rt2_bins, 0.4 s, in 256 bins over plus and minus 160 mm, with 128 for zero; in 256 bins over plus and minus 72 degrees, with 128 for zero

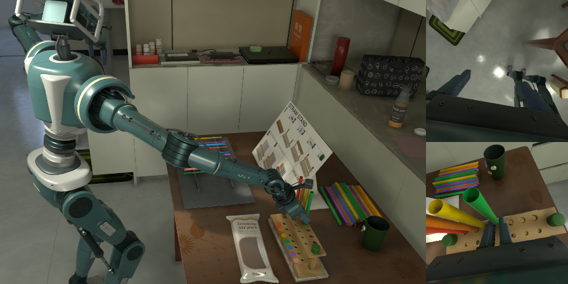R 441 -755 894, 55 -32 -77, -50 -87 0, 10. L 353 441 1096, 0 0 -100, 0 -100 0, 110. Base. Camera -463 -1267 1766, 58 63 -52, 75 -66 4

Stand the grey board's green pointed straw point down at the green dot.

0 128 128 128 128 128 128 223 128 128 128 128 128 128 0 128 128 128
